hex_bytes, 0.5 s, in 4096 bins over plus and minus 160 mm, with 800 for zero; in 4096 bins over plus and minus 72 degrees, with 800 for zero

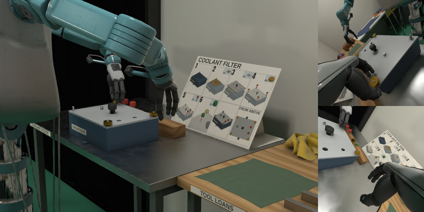R 22 364 1369, 0 100 0, 47 0 89, 49, tips 16 15 124, 23 79 125, 6 79 125. L -171 398 1740, 0 100 -1, -46 1 89, 48, tips 15 -15 124, 24 -79 125, 6 -78 125. Base. Camera 511, 0 24 97, 100 0 0

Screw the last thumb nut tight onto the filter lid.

8008008008008008007EA8008008008008008008008008007F07F57E68017FE7237EB800800800800800800800800800800800800
